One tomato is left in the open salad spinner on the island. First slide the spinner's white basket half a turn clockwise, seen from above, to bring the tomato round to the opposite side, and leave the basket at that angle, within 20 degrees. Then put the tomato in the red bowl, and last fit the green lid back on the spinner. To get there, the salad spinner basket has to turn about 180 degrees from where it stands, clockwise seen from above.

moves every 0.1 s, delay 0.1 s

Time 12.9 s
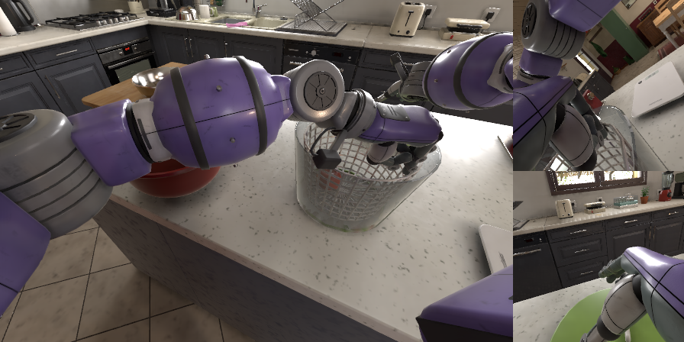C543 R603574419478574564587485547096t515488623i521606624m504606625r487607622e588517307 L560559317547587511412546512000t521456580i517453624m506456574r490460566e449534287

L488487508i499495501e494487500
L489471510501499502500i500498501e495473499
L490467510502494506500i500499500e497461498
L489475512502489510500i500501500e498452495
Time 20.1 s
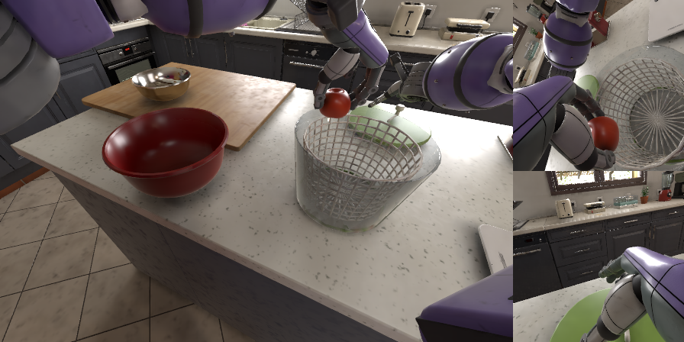C543 R603574419478574564587485547096t515488623i521606624m504606625r487607622e588518307 L528538341488596526404496471047t515484624i524422625m506422625r490457556e448504282

L441501510499492494500
L441502510500492495500
L441502510500491495500
L440501510500491495500
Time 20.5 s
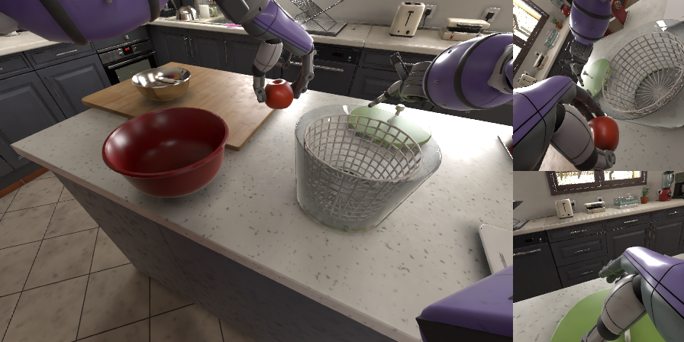C543 R603574419478574564587485547096t515488623i521606624m504606625r487607622e588518306 L506538344493597524408503461047t515484624i524422625m506422625r490457556e431508279

L441501510500492494500e461510482
L442502510500492494500
L441502510501492495500
L442505509501492495500
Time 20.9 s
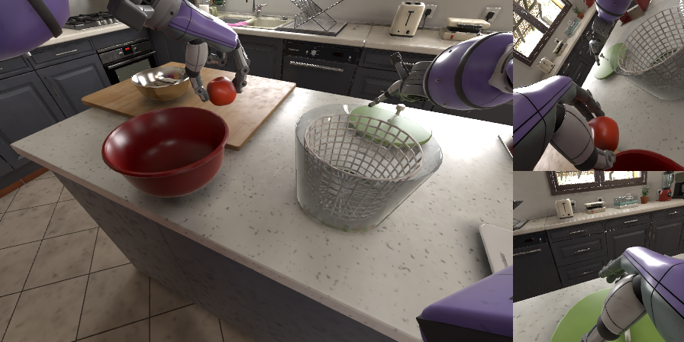C543 R603574419478574564587485547096t515488623i521606624m504606625r487607622e588517306 L477539349500597524415513449047t515484624i524422625m506422625r490457556e410514270

L447515508501493495500
L458523507501494496500e479517484
L478528504e488515491
L494527501e495512497
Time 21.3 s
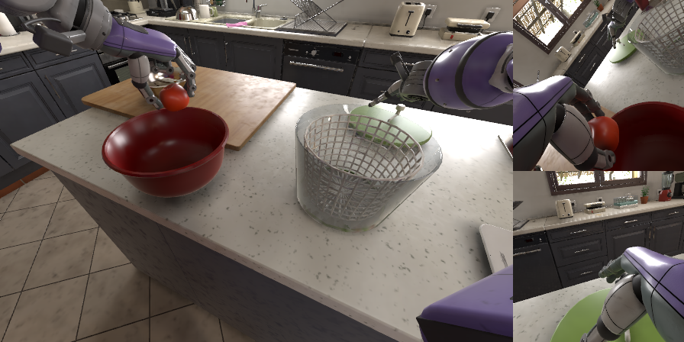C543 R603574419478574564587485547096t515488623i521606624m504606625r487607622e589517306 L457546352504596526422519441047t515484624i524422625m506422625r490457556e402522263

L501522500
L500512500
L499507499
hold
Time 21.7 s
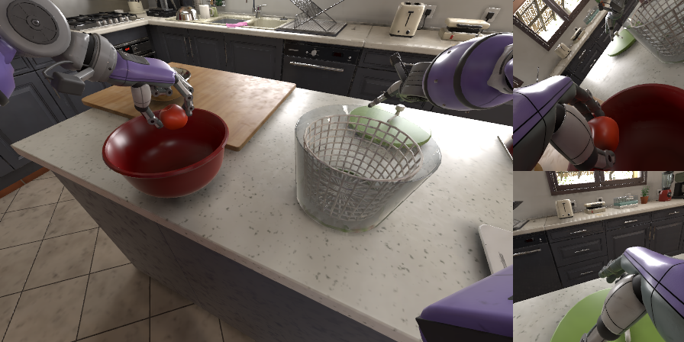C543 R603574419478574564587485547096t515488623i521606624m504606625r487607622e588518307 L456554352503596526421519441047t515484624i524422625m506422625r490457556e401525263

hold
L501509500
L500521501
L499532501
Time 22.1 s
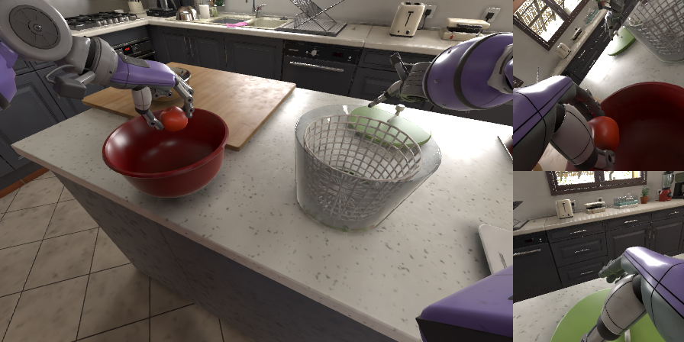C543 R603574419478574564587485547096t515488623i521606624m504606625r487607622e588518307 L456556352503596526421519441047t515484624i524422625m506422625r490457556e400526263

L500539501
L500542500e498518497
L500541500e500517499
L499534500e500515498
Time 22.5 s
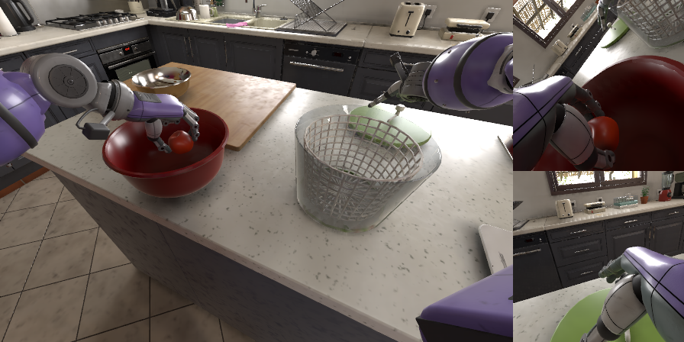C543 R603574419478574564587485547096t515488623i521606624m504606625r487607622e588517306 L456575353503596526421519441047t515484624i524422625m506422625r490457556e400536262

L500529500t502488499
L500519500
L500511500
L500506500
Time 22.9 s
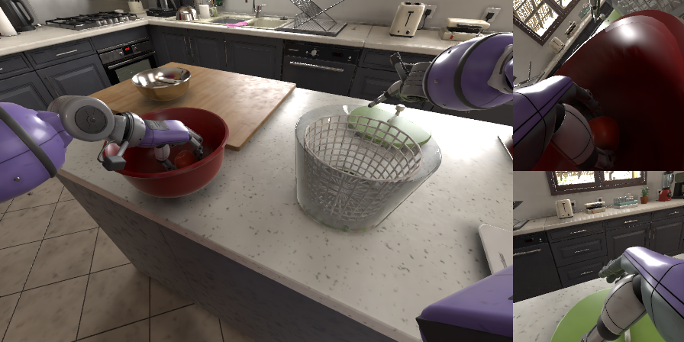C543 R603574419478574564587485547096t515488623i521606624m504606625r487607622e588518307 L456586353503596526421519441047t516484624i524422625m506422625r490457556e400541262

hold
hold
hold
L500498500t500493499i500503499m500503499
Lt500500499i500501500m500501500
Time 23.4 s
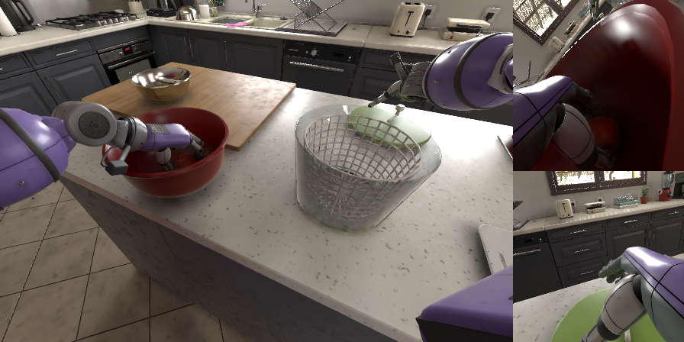C543 R603574419478574564587485547096t515488623i521606624m504606625r487607622e588518307 L456587353503596526421519441047t516484625i524422625m506422625r490457556e400541262

L500498500t500501500i500499500m500499500
L500497500t500501500i500498500m500498500
L500489500t500501500i500498500m500497500
L500479500t500502500i500497500m500497500
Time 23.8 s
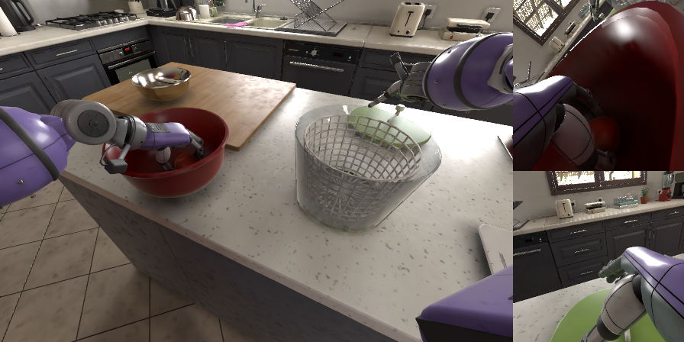C543 R603574419478574564587485547096t515488623i521606624m504606625r487607622e588518307 L456585353503596526421519441051t516487624i524420625m506420625r490457556e400540262

L500466500t500508500i500492500m500492500r500501504
L500456500t499513500i500487500m500487500r500502506e499477501
L500453500t499516500i500485500m500484500r500503507e501474503
L499452500t499517499i500483499m500483500r500501505e501477501
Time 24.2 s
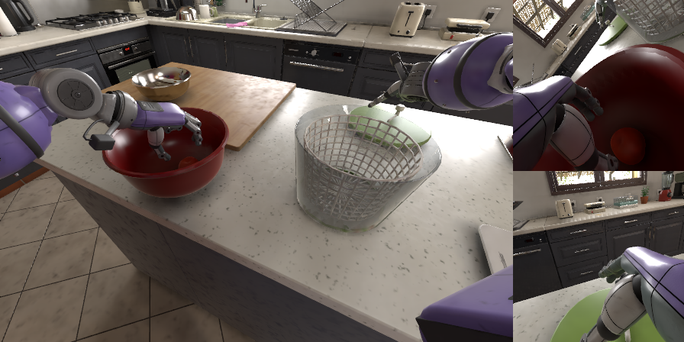C543 R603574419478574564587485547096t515488623i521606624m504606625r487607622e588518307 L456569353503596527421519441072t515496625i524410625m506410625r490459560e400531263

L497451501502499497500t500513499i500487499m500487500r500500504e500481500
L493452502504497494500e496485495
L486457504508495490500r500500502e490493488
L480461506512493486500
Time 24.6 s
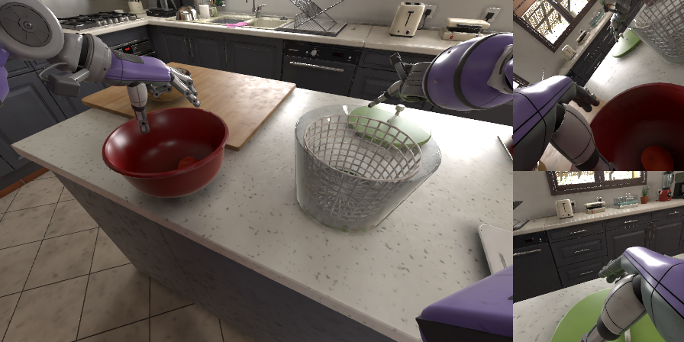C543 R603574419478574564587485547096t515488623i521606624m504606625r487607622e588518307 L455551353507595529424524440096t515511623i524394624m506395626r490460565e399525262

L477468507514492485500t500501500
L478476506514492485500
L482482505512494487500
L486487505510495490500
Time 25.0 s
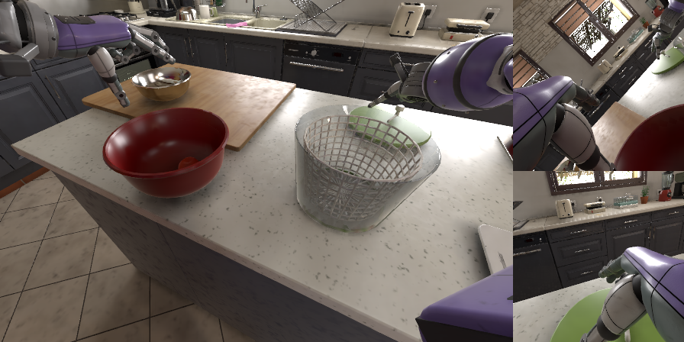C543 R603574419478574564587485547096t515488623i521606624m504606625r487607622e588518307 L445535357523583551441554440096t515513623i524394624m506394626r490460566e392530253

L490491504507496493500
L494495502505497495500
L497497501
hold
